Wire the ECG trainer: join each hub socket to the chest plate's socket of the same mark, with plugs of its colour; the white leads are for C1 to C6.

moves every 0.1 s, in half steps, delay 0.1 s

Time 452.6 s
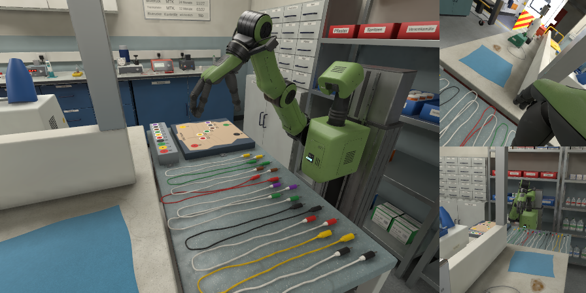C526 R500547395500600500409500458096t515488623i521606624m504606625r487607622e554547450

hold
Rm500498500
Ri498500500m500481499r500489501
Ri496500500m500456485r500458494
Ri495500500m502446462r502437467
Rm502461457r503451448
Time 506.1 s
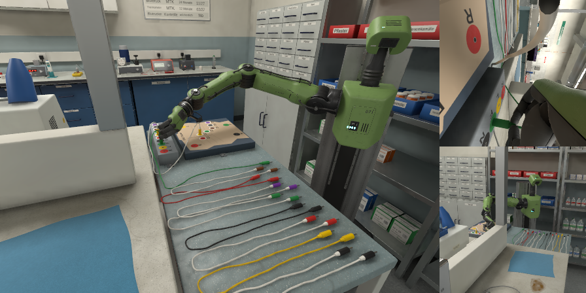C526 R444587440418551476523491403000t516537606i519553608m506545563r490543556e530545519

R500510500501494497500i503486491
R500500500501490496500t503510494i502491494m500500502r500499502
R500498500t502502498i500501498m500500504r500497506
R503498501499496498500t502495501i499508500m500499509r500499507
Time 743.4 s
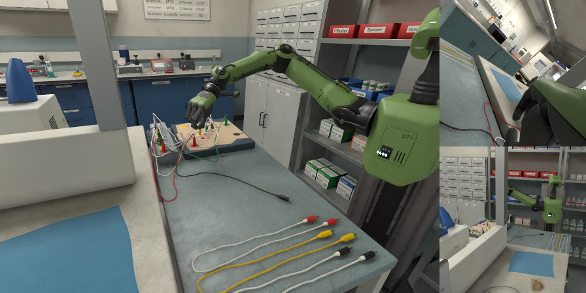C526 R483573423473592471470463412006t518532606i518562608m506544574r490540566e563522492

R583498452495494464500
R586498449496498463500
R591500449499500465500
R592500447502502468500
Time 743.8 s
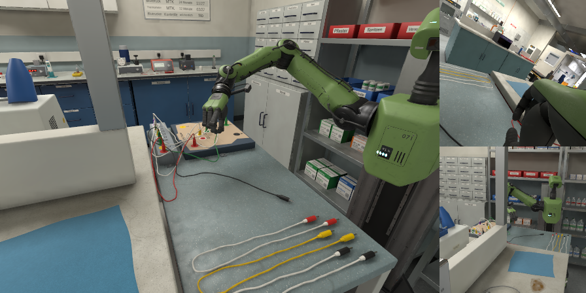C526 R501573413499594467464469412006t518532606i518562608m506544574r490540566e565518491

R593502449503506472500
R587502451503510476500e523466486
R576502461502510480500
R545500477503508489500
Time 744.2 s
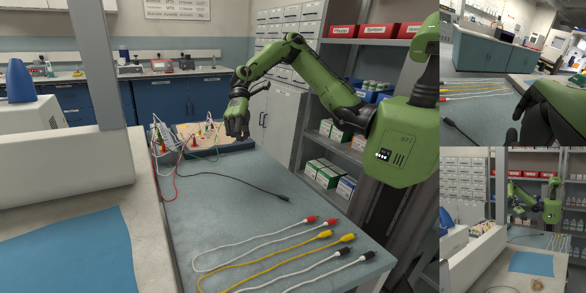C526 R521573402517593468455479413006t518532606i518562608m506544574r490540566e570512488

R518504492
hold
hold
B500500501
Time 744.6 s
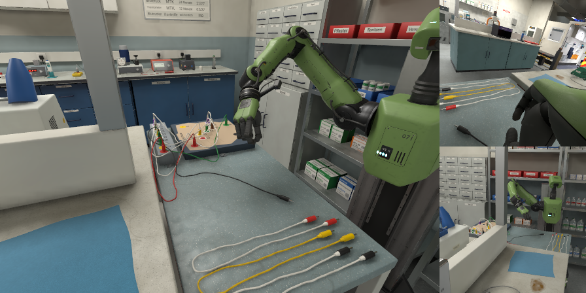C526 R527573399521593469451483415006t518532606i518562608m506544574r490540566e572508486

B500500511
B500500528
B500500543
R499500498500500500500 B500500545
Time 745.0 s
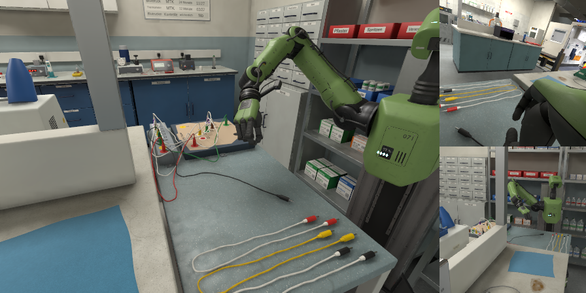C526 R528573395522593469454482413006t518532606i518562608m506544574r490540566e569508484

B500500533
hold
hold
hold
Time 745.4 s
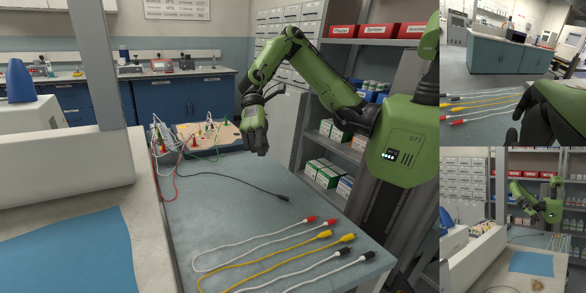C526 R530573382525593472462482409006t518532606i518562608m506544574r490540566e563508475

hold
hold
hold
R517530494506504492500
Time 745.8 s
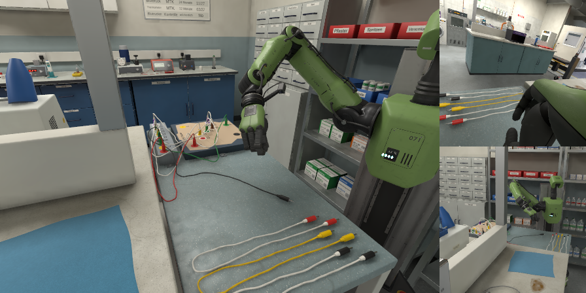C526 R530573382525593471462482409006t518532606i518562608m506544574r490540566e564508475

R534562489509510482500
R540584487512514479500
R535590491515518480500
R523582494513518487500
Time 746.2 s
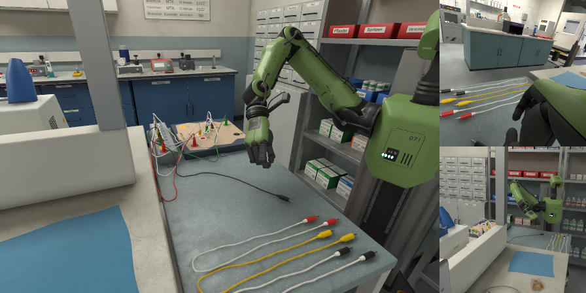C526 R536584381532591475455491411006t518532606i518562608m506544574r490540566e561509472

R511566496509514495500
R504538499504508499500
hold
hold
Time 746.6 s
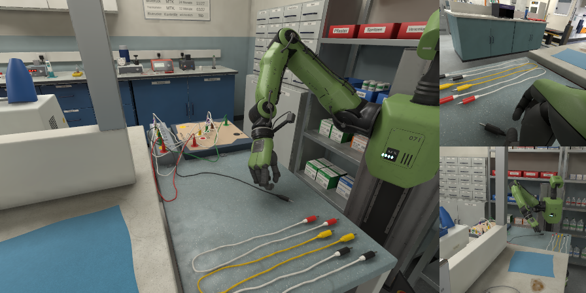C526 R539598380536591477446500416006t518532606i518562608m506544574r490540566e557511466

hold
R500476500499496498500
R500450500499494496500
R500426500498494492500
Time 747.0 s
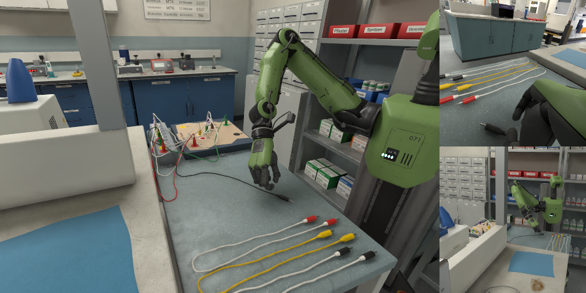C526 R539596380536590477447500415006t518532606i518562608m506544574r490540566e557510466

R499412503496496493500e535478522
R499410504496500493500e532472521
R499420504
R501456504
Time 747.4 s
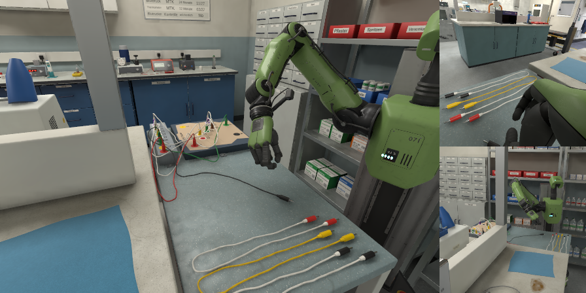C526 R539579381541588476449500414006t518532606i518562608m506544574r490540566e564505470

R501484502499500498500
hold
hold
R500500500
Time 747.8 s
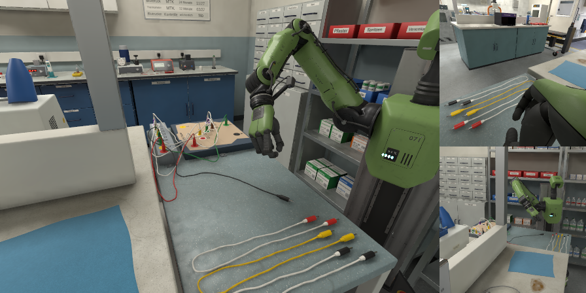C526 R539573381542587475448501414006t518532606i518562608m506544574r490540566e567503471

hold
hold
R498500501
hold
hold
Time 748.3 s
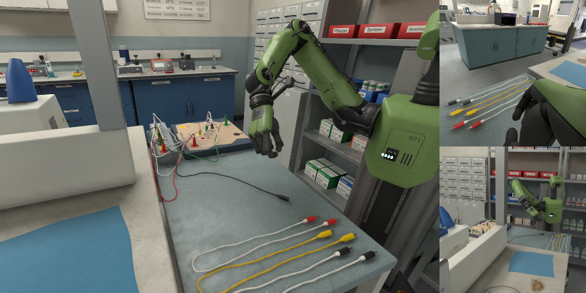C526 R539573381542587475448501414006t518532606i518562608m506544574r490540566e567503471

hold
B500500502
B500500506
B500500509
hold
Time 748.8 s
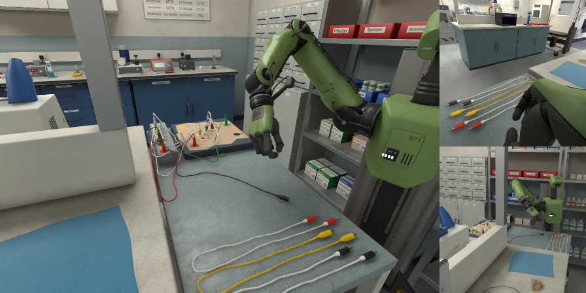C526 R539573380542587476449501414006t518532606i518562608m506544574r490540566e566503470

hold
hold
R500504500
R500532500499498498500
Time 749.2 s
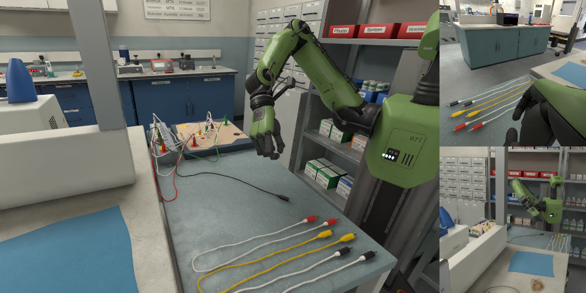C526 R540573379542587476450501413006t518532606i518562608m506544574r490540566e566503469

R499564503498496494500
R497586505496496495500
R497592505497500497500
R501580502498504501500
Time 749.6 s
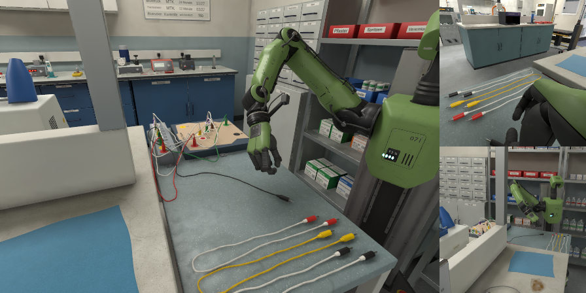C526 R540587380545586475452500412006t518532606i518562608m506544574r490540566e559510470

R502560499
R502534499501502502500e486512496
hold
R500498500e497490497
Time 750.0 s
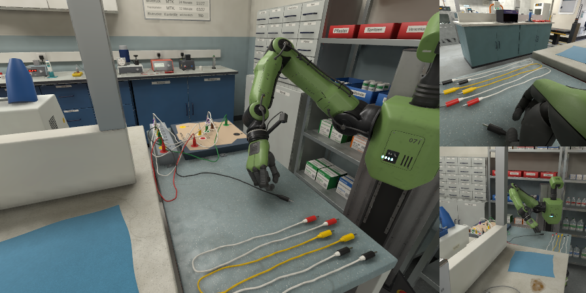C526 R540597380544586474450500413006t518532606i518562608m506544574r490540566e554518470

hold
hold
R502502499500500500500
hold
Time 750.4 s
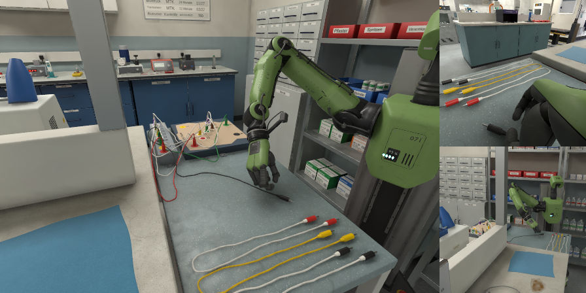C526 R540598380544586474450500414006t518532606i518562608m506544574r490540566e553517470

R504506494504502505500
R513520489511506513500
R519530487513508519500
R515532489511508522500
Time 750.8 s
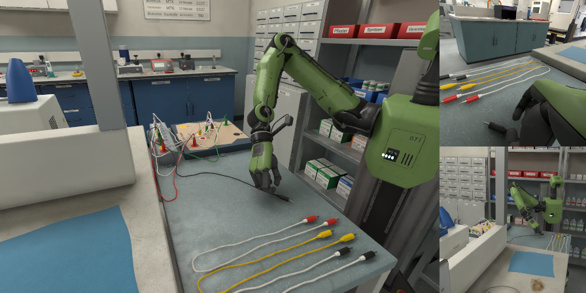C526 R541601379538590477448501415006t518532606i518562608m506544574r490540566e554514467

R509528495510508518500
R506524498508508510500
R502516499504506505500
hold
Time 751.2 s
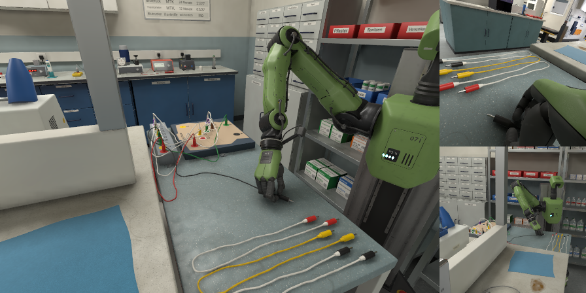C526 R543606378527594481443500418006t518532606i518562608m506544574r490540566e555509458

hold
Rt500504500i500496500
hold
Ri501495500
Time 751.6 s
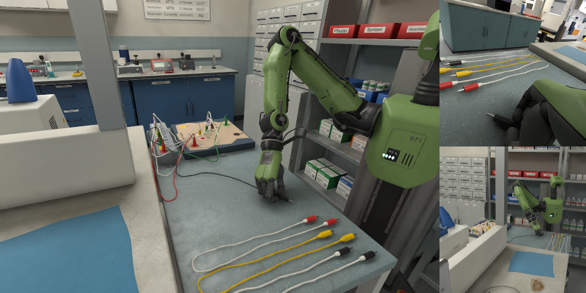C526 R542607378526595481442500418003t518533606i518560608m506544574r490540566e555509457

Rt500502501i501495501
hold
Rt500502500i500495500
Rt500500499i500498499
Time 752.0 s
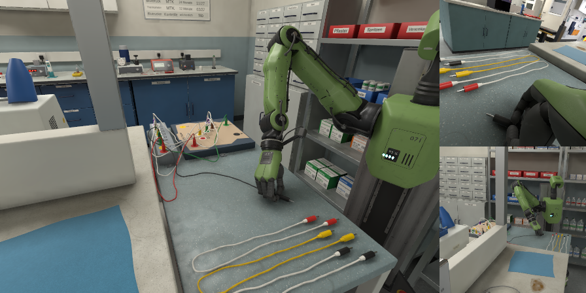C526 R542606378526595481442500418000t518536606i519555608m506544574r490540566e555509457

Rt500505497i501494496m500500498r500500498
Rt501510494i502490493m500500497r500500497
Rm500500497r500500497
Rt501507497i501493497m500500497r500500497
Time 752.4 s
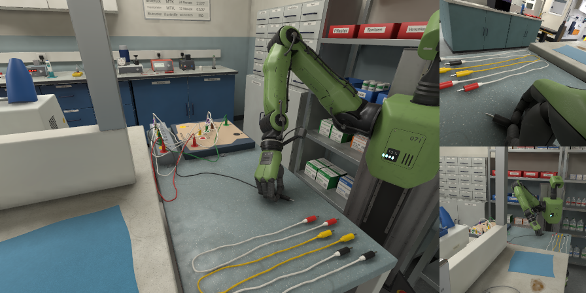C526 R542607378527595481442500418000t518537605i520553607m506544572r490540563e555509457

Rt500505498i500495498m500500497r500500497
R500498500m500500497r500500497
R498484501498492494500m500500497r500500497
R494466502495484491500i501494497m500500497r500501497
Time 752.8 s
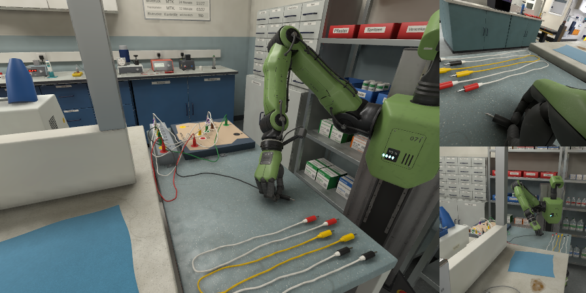C526 R543606378527594481443500418000t517536606i519553607m506544568r490540560e555509457

R489454506494476496500t501506497m500500497
R486450509496470501500m500500497r500501498
R480448511496468508500r500501499
R477448512495468512500m500501498
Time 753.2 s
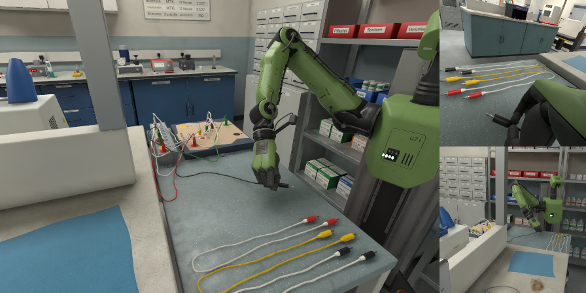C526 R540597380532593484459499409000t517536606i519553607m507544564r490542557e556510463

R473450515494468515500r499501499
R472452518493468517500
R470454518494470519500
R468456519492470520500
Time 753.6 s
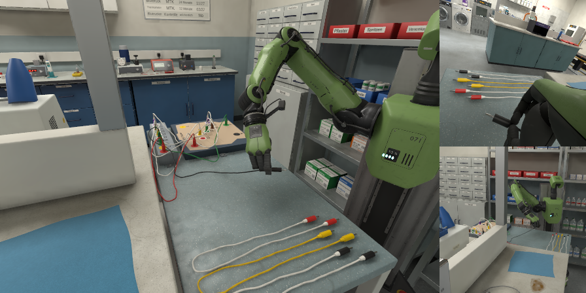C526 R534586383525596486481491402000t517536606i519553607m507545563r489543556e559509468

R469458521492472520500
R467458521490474522500
R466458519491474524500
R467460521491476524500
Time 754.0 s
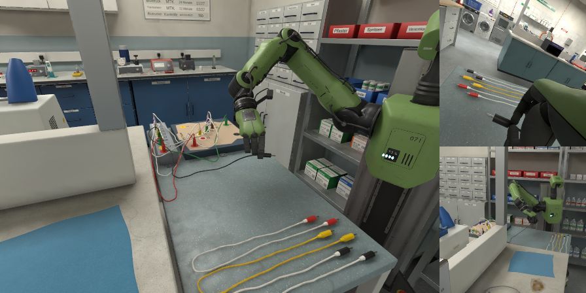C526 R527577387512598484503483401000t517536606i519553607m507545563r489543556e560510471

R465460522491476524500
R465462522492478526500
R467464521492478526500
R470466518492480526500
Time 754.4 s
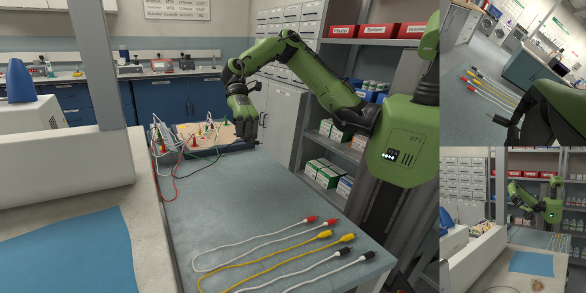C526 R519569392498598478524479405000t517536606i519553607m507545563r489543556e561511474

R481478513495488516500
hold
hold
R499500498500500500500
hold
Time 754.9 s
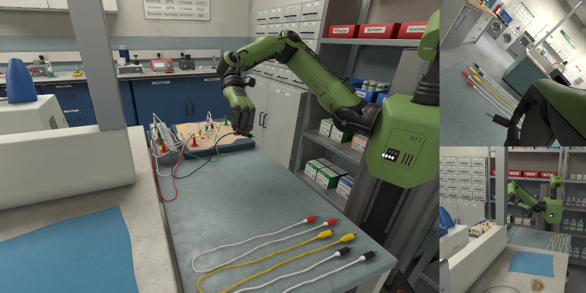C526 R515565394490596475533479408000t517536606i519553607m507545563r489543556e561511475

R500500500 B499500498
B496500487
B490500469
R501498504 B484501451
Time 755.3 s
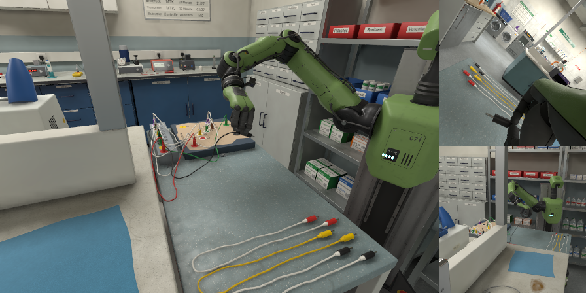C526 R515566397490596475531479407000t517536606i519553607m507545563r489543556e562511477

B480501441
B480501441
B483501449
R499500496 B488500463
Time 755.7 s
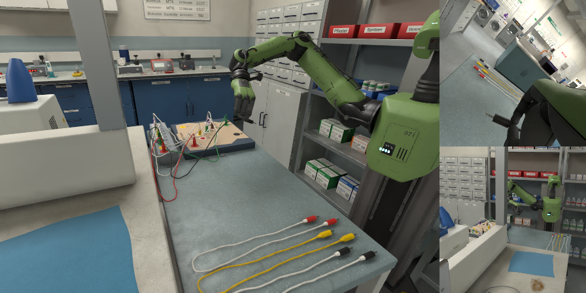C526 R520565427485596476515479404000t517536606i519553607m507545563r489543556e578512496

B495500483
hold
R498502494
hold
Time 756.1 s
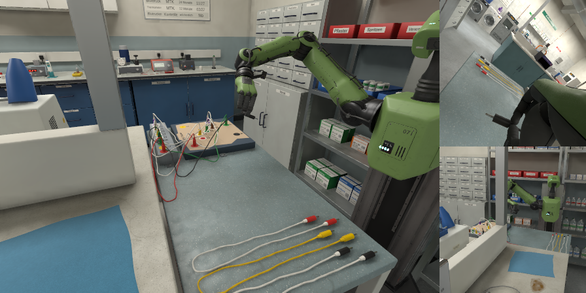C526 R522565434484596477511479403000t517536606i519553607m507545563r489543556e586512503

hold
hold
hold
R497500516498486507500
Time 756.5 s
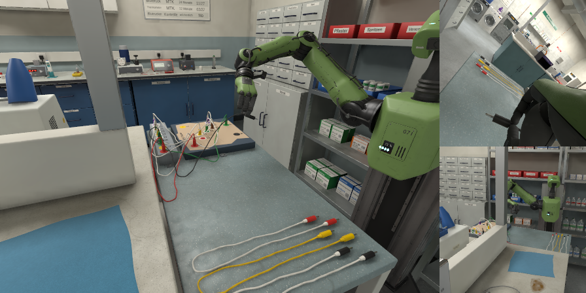C526 R522565434484596477511479403000t517536606i519553607m507545563r489543556e586511503

R495498535494472515500
R491500545491468518500
R491502545491468518500
R493502542489470518500
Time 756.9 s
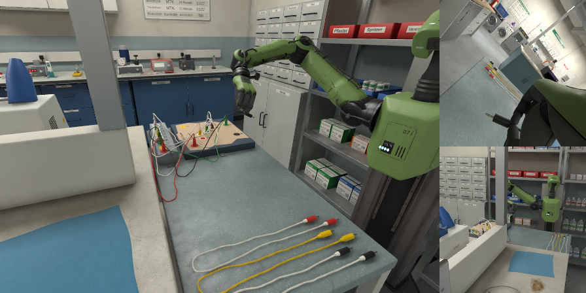C526 R521565440480594471527477407000t517536606i519553607m507545563r489543556e585516506

R493502542490470520500
R493504544488470521500
R493506544488472523500
R493506542487474523500
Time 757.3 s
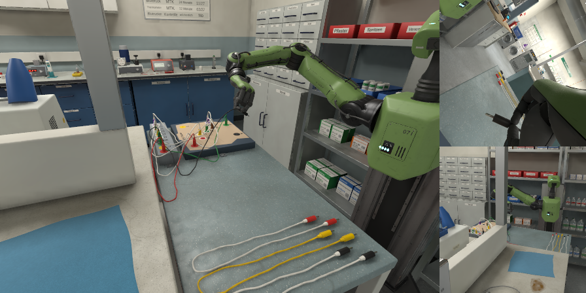C526 R519566449474586457553475419000t517536606i519553607m507545563r489543556e583522510

R493508542487474523500
R493510542485476524500
R493512542485476526500
R494518540485478526500
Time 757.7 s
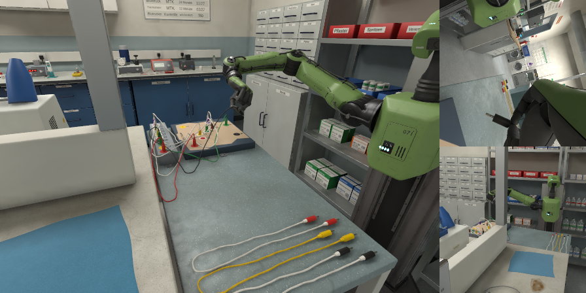C526 R517567458469576442571478433000t517536606i519553607m507545563r489543556e582529514

R495522537483478526500
R495528531483480526500
R495534525483482526500
R497542516487486523500
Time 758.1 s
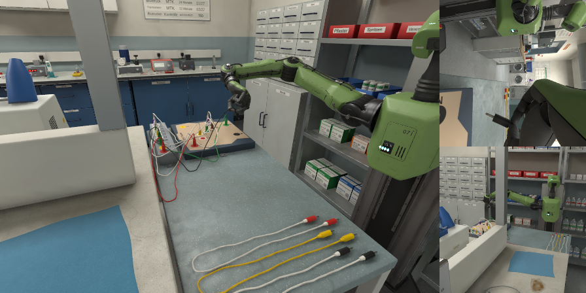C526 R516572465465561429584487447000t517536606i519553607m507545563r489543556e581536517

R499542509490490516500
R499528504494494508500
hold
hold
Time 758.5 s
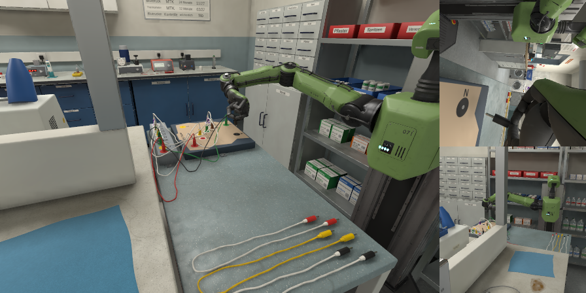C526 R516578467464552423588492453000t517536606i519553607m507545563r489543556e580542518

R499498498502500499500
hold
R500502500
R503518503500496500500
